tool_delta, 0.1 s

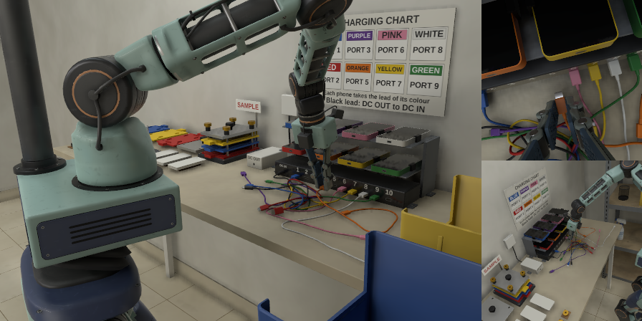R 209 376 1047, 21 96 20, 71 0 -71, 15. Base. Camera 417, -1 28 96, 100 3 0

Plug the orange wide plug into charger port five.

R509498509500500502485 B500500500
